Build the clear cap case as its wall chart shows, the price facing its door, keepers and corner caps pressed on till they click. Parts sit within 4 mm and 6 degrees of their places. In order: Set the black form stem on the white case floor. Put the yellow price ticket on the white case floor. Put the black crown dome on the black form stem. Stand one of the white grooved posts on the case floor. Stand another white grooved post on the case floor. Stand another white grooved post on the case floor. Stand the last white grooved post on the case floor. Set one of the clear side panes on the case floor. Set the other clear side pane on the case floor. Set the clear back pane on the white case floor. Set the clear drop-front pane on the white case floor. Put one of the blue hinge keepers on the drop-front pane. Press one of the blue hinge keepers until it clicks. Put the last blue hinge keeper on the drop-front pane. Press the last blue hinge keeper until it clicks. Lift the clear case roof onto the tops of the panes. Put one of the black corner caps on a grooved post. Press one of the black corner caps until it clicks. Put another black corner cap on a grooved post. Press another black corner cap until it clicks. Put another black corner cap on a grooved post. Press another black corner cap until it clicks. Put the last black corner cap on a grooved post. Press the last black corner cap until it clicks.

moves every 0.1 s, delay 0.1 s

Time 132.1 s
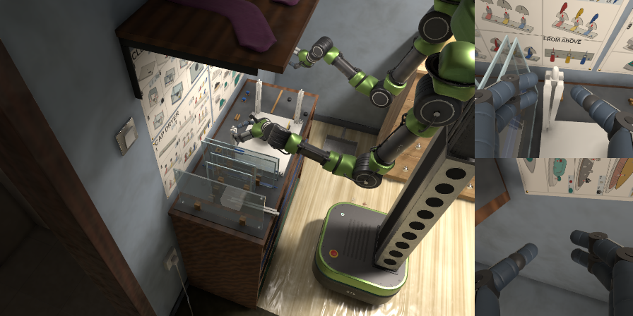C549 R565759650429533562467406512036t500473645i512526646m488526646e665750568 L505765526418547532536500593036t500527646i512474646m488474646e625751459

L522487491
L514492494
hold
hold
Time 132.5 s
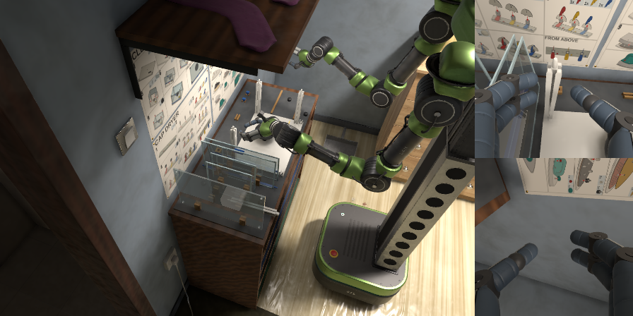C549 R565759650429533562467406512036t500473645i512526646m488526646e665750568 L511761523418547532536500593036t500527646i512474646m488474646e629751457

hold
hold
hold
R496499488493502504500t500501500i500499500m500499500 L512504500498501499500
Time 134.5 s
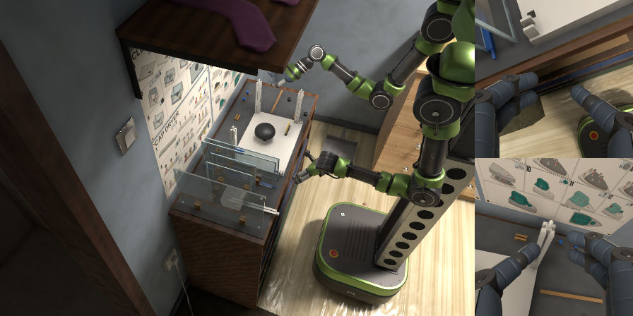C549 R542756603423553535518466592029t500476646i512522647m488523647e662750565 L573814498450585516569528567036t500527646i512474646m488474646e666749440

L528562463484510487500
L526563463485510487500
L524562462487510487500
L523559462489509488500
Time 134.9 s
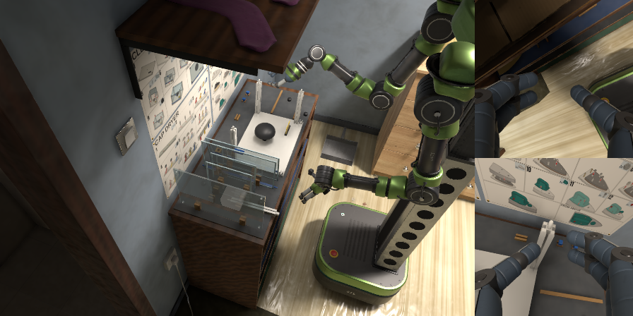C549 R542756603423553535518466592029t500476646i512522647m488523647e662750565 L583836485464593505580528553036t500527646i512474646m488474646e665750442

L522554463490509489500
L520544469492507492500
L516532476494505494500
L510518486
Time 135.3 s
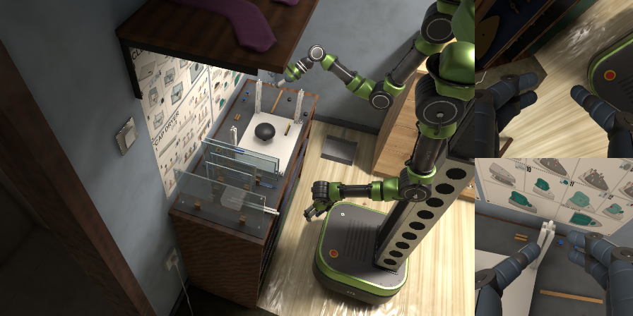C549 R542756603423553535518466592029t500476646i512522647m488523647e662750565 L590854474476597498588523542036t500527646i512474646m488474646e660751446

L505508493498501498500
hold
hold
hold
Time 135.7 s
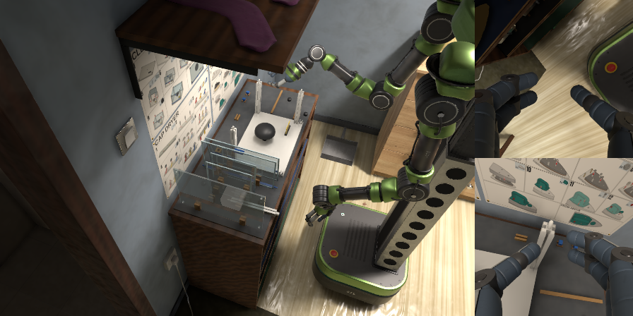C549 R542756603423553535518466592029t500476646i512522647m488523647e662750565 L592857471478597496589522540036t500527646i512474646m488474646e658751447

hold
hold
hold
L500500500
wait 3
B500502500
B500510500
B500521500
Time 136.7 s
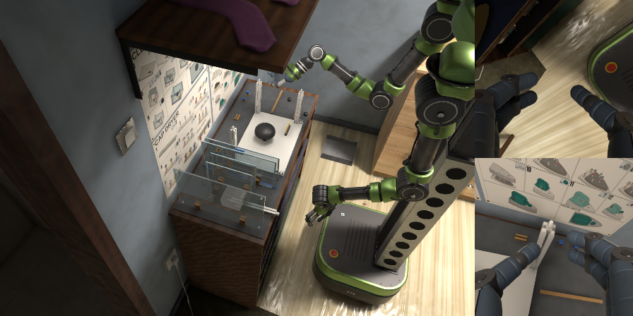C549 R542756603423553535518466592029t500476646i512522647m488523647e662750564 L592857471478597496589522540036t500527646i512474646m488474646e658751447

B500532500
B500542500
B500551500
B500557499
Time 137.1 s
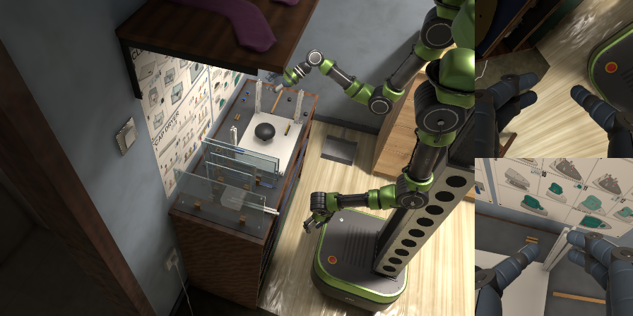C549 R538756592422553534518466592029t500476646i512522647m488523647e657750553 L587857460478597496589522540036t500527646i512474646m488474646e653751435

B500562499
B501565500
B501567500
B500566500
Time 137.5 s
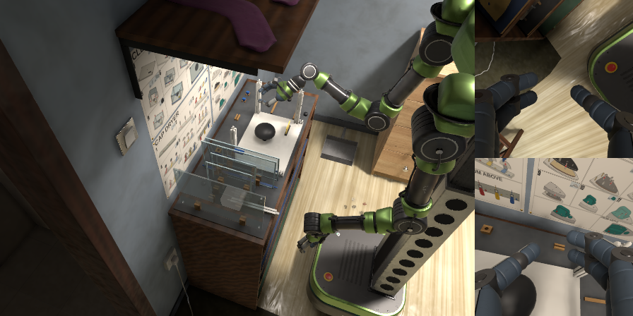C549 R528756564423553535518466592029t500476646i512522647m488523647e645750522 L577857432478597496589522540036t500527646i512474646m488474646e641751404

B500564500
B500560500
B500554499
B500545499
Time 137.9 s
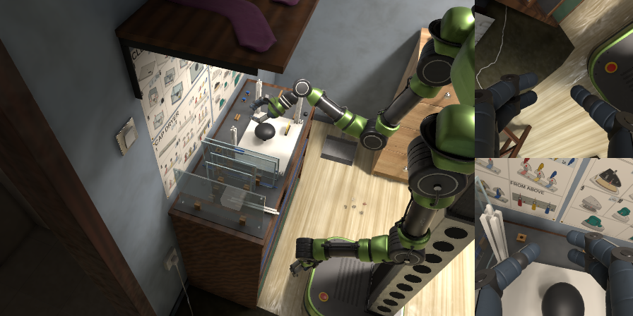C549 R519756542423553535518466592029t500476646i512522647m488523647e638750503 L568857409478598496589522540036t500527646i512474646m488474646e634751386

B500536500
B500526500
B500515500
hold
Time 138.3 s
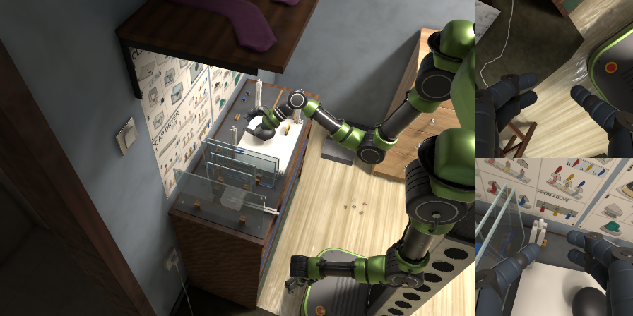C549 R513756527423553535518465592029t500476646i512522647m488523647e633750488 L562857394478598496589521540036t500527646i512474646m488474646e628751370

hold
hold
hold
hold
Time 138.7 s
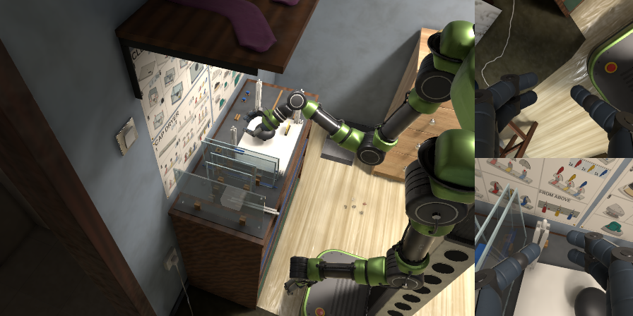C549 R513756527423553535518466592029t500476646i512522647m488523647e632750487 L562857394478597496589522540036t500527646i512474646m488474646e628751369

hold
hold
hold
hold
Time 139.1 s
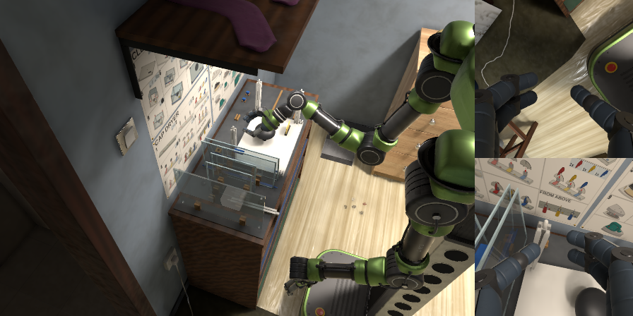C549 R513756526423553535518466592029t500476646i512522647m488523647e632750487 L562857393478597496589522540036t500527646i512474646m488474646e628751369

R505499488497501498500
R510499473495501495500
R516499454491502491500
R521499440488503489500
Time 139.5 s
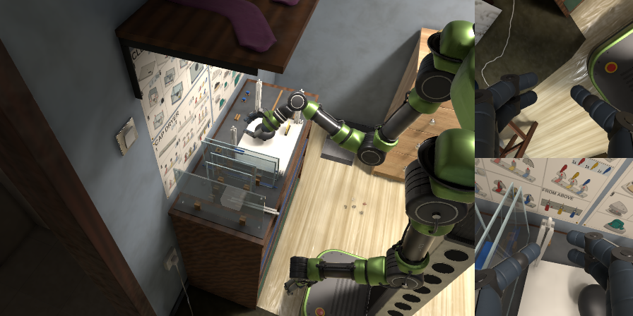C549 R515756521425557534518468593029t500476646i512522647m488523647e634750485 L562857394478597496589522540036t500527646i512474646m488474646e628751369

R525500430486504486500
R527501426485504485500
R527505425484505484500
R527511427484505484500
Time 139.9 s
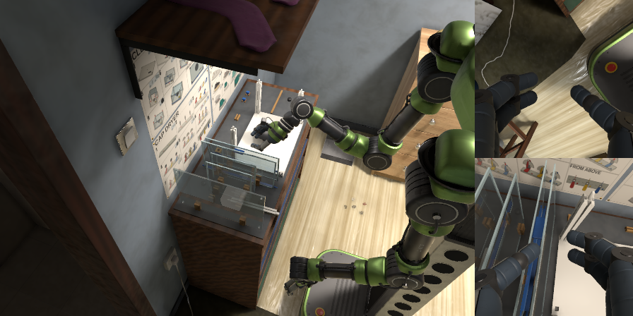C549 R522757501435570528518479596029t500476646i512522647m488523647e636751481 L562857393478597496589522540036t500527646i512474646m488474646e628751369

R525523431483505483500
R523536437483505483500
R519551447482505482500
R515562457483505482500
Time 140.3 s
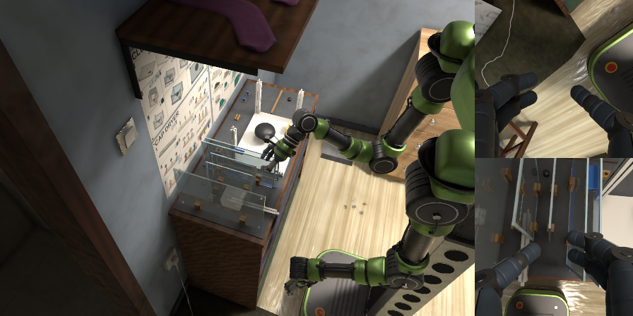C549 R531764477451586517521493597029t500476646i512522647m488523647e639752478 L562857393478597496589522540036t500527646i512474646m488474646e628751369

R511568467483505482500
R509567473484505484500
R507555480487505487500
R506541485490504490500
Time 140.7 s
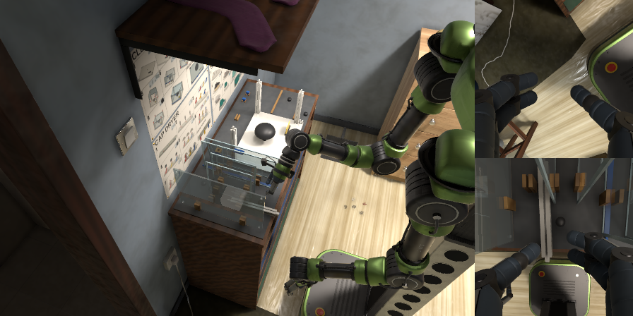C549 R535786464471596502527506596029t500476646i512522647m488523647e640752477 L562857393478597496589522540036t500527646i512474646m488474646e628751369

R504524491
hold
hold
hold
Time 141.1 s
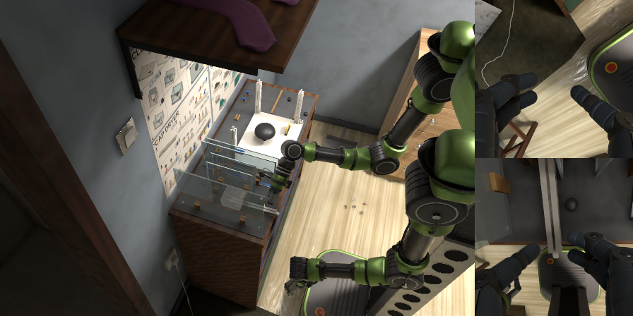C549 R537797460480598494532512594029t500476646i512522647m488523647e640752477 L562857393478597496589522540036t500527646i512474646m488474646e628751369

hold
R501499500
hold
hold
R501499501
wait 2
R501500500
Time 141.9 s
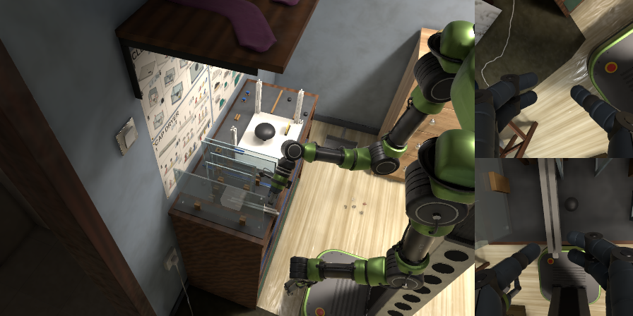C549 R537797460480598494531512594029t500476646i512522647m488523647e640752477 L562857393478597496589522540036t500527646i512474646m488474646e628751369

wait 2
R499512499
R496524498499500500500
R494532497
R494532497
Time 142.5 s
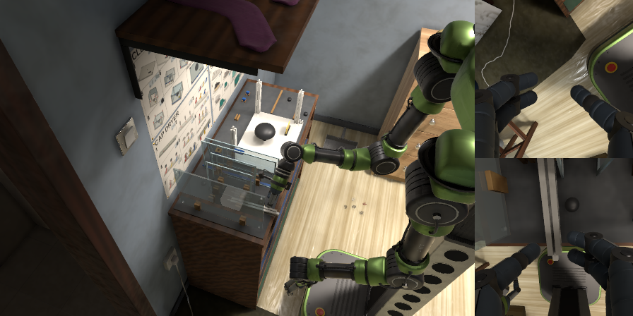C549 R536800460480598494531512594029t500476646i512522647m488523647e639752477 L562857393478597496589522540036t500527646i512474646m488474646e628751369

R495528497
R496524498500500501500
R498516499
hold
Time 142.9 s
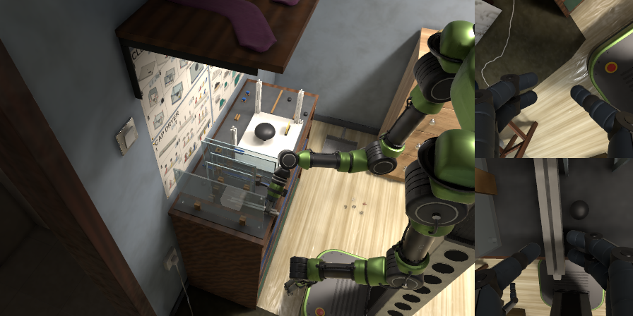C549 R534810459480598493532513594029t500476646i512522647m488523647e637751477 L562857393478597496589522540036t500527646i512474646m488474646e628751369

hold
hold
Rt500504500i500495500m500496500
Rt500505500i500494500m500495500
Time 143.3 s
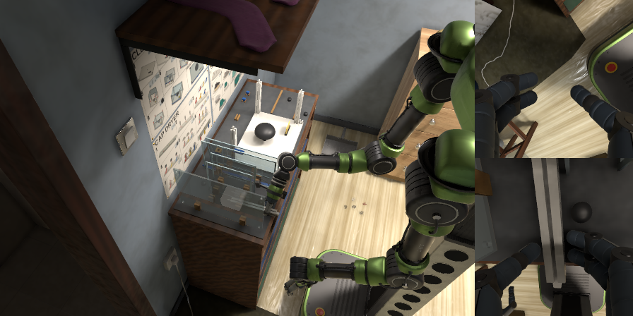C549 R534813459479598494531513594029t500476646i512522647m488523647e637751477 L562857393478597496589522540036t500527646i512474646m488474646e628751369

Rt500505500m500495500
Rt500505500i500494500m500495500
Rt500501500i500497500m500495500
Rt500505498i500496498m500496498
Rt500514494i500489495m500489496
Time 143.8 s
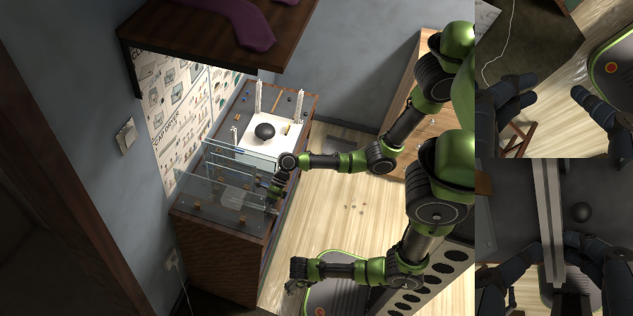C549 R534813459479598494531513594020t500481646i512517647m488518647e637751477 L562857393478597496589522540036t500527646i512474646m488474646e628751369

Rt500524489i500482493m500483493
Rt500525488i500481492m500481492
Ri500480492
Ri500480491
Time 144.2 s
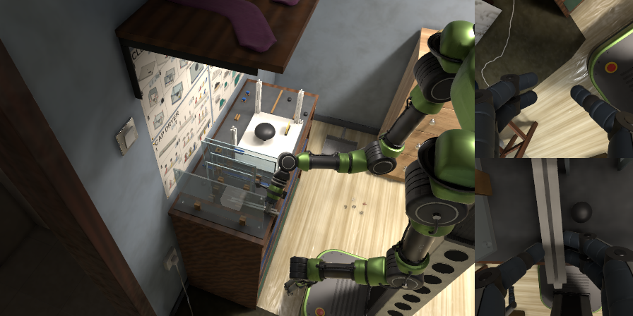C549 R534813459479598494531513594016t500483644i512516647m488517646e637751477 L562857393478597496589522540036t500527646i512474646m488474646e628751369

hold
hold
R501489500
R501479500500499501500
R506472500501495508500
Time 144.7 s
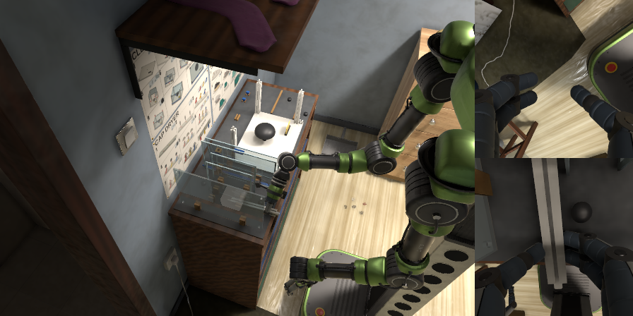C549 R534811459479598493531513594016t500484644i512516647m488517646e637751477 L562857393478597496589522540036t500527646i512474646m488474646e628751369

R511473500501489516500
R518479501503483523500
R521485503504480528500
R523491505505479531500
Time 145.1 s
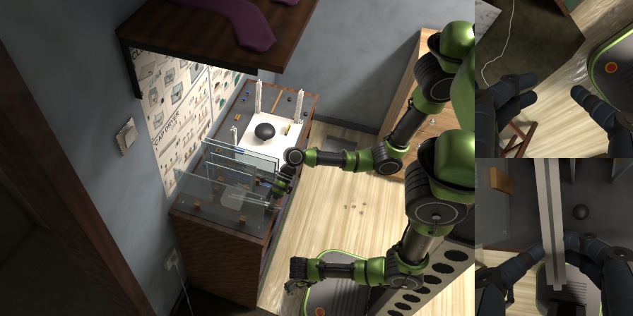C549 R536803459466594492520515597016t500484644i512516647m488517646e645752477 L562857393478597496589522540036t500527646i512474646m488474646e628751369

R524494508505479532500
R524495512505480533500
R524496517504481534500t500522490i500479491m500480492
R524496523503485536500
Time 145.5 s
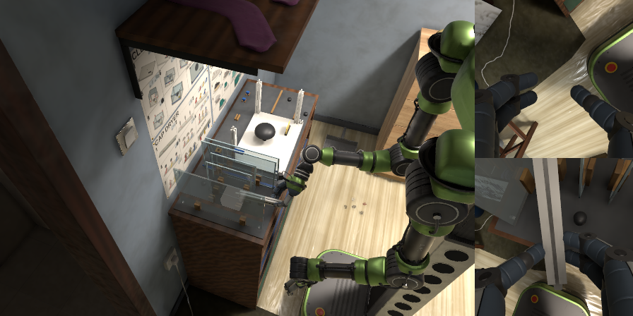C549 R543801461438577485490512599016t500484644i512516647m488517646e661752475 L562857393478597496589522540036t500527646i512474646m488474646e628751369

R523496528501488537500
R523495534499493538500
R523493539498497539500
R524492543498502539500
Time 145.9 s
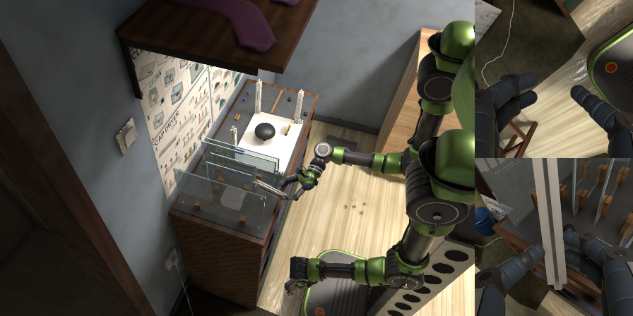C549 R550799470415546474472503596016t500483644i512516647m488517646e669751470 L562857393478597496589522540036t500527646i512474646m488474646e628751369

R525489548498508538500
R522487552498516534500
R517486555497523530500
R505488555497529524500
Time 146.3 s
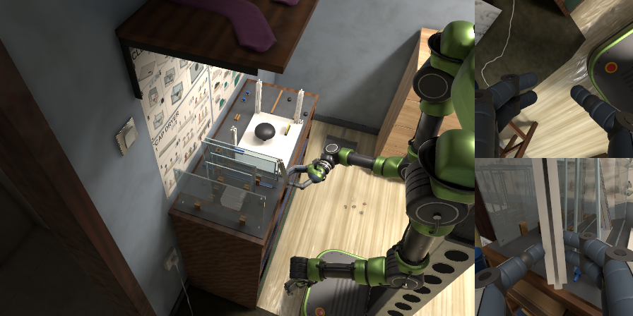C549 R558794488402500482482495598016t500484644i512516647m488517646e665751465 L562857393478597496589522540036t500527646i512474646m488474646e628751369

R492492552496533517500
R478502541496532509500
R470513529496528503500
R474522515497519500500
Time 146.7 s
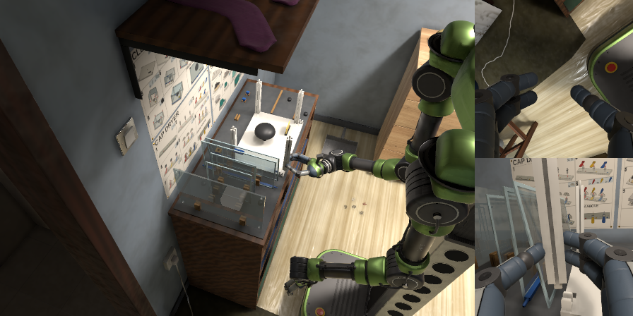C549 R556791504403481513514498599016t500484644i512516647m488517646e664751466 L562857393478597496589522540036t500527646i512474646m488474646e628751369

R484525506498511499500
R493519501
hold
R500502499
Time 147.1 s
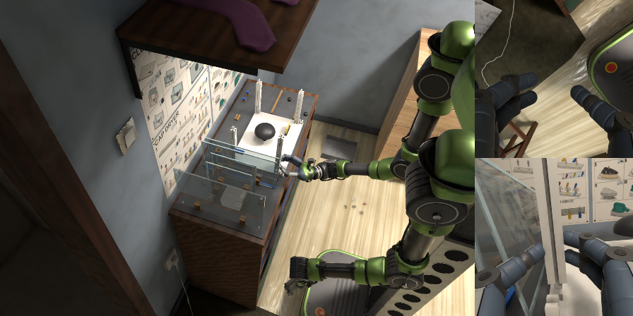C549 R550798509407482531531501595016t500484644i512516647m488517646e661752471 L562857393478597496589522540036t500527646i512474646m488474646e628751369

hold
hold
hold
hold
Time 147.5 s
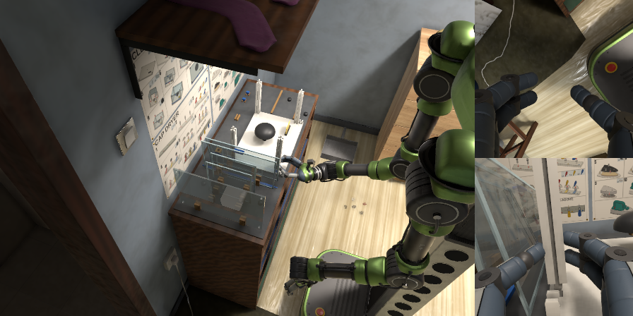C549 R550799509407482531531501595016t500484644i512516647m488517646e660752471 L562857393478597496589522540036t500527646i512474646m488474646e628751369

R500500499t500521491m500480491
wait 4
R501502500500499501500
R501504500500498501500
R501506500
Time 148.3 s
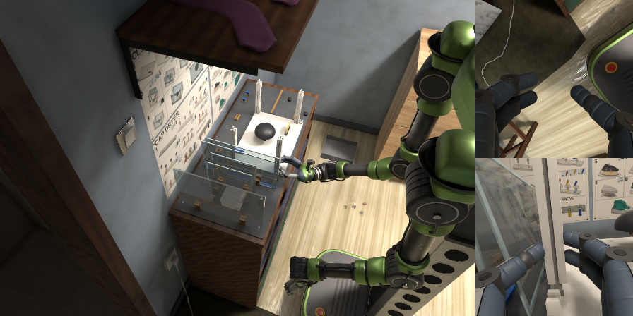C549 R550800508406482530531501595016t500483644i512516647m488517646e660752471 L562857393478597496589522540036t500527646i512474646m488474646e628751369

R500506500501498501500
R500506500
R500506500
R501506500500500500500
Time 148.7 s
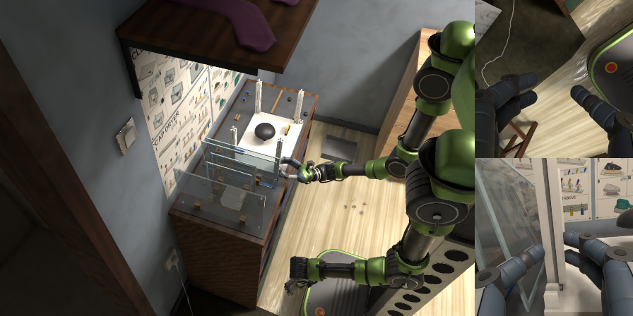C549 R549802509406480528529501596016t500483644i512516647m488517646e657753473 L562857393478597496589522540036t500527646i512474646m488474646e628751369

R501499500500500500500
hold
hold
hold
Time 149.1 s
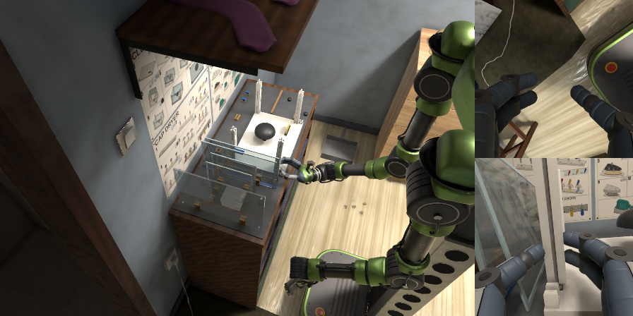C549 R550802509406480528528501596016t500483644i512516647m488516646e657753474 L562857393478597496589522540036t500527646i512474646m488474646e628751369

hold
hold
R501497499500500499500
R501495499500501499500
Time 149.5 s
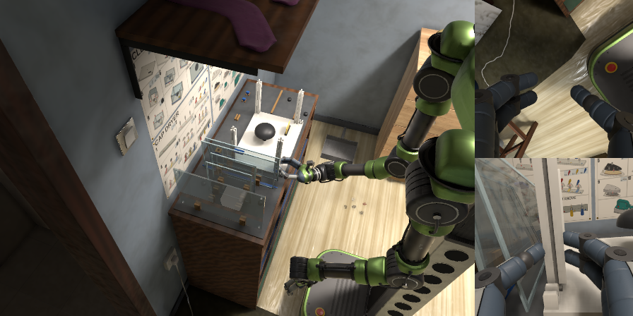C549 R549802509406480528528501596016t500483644i512516647m488517646e657753474 L562857393478597496589522540036t500527646i512474646m488474646e628751369

R502495498500503499500
R502497498500504499500
R502499498500503500500
hold
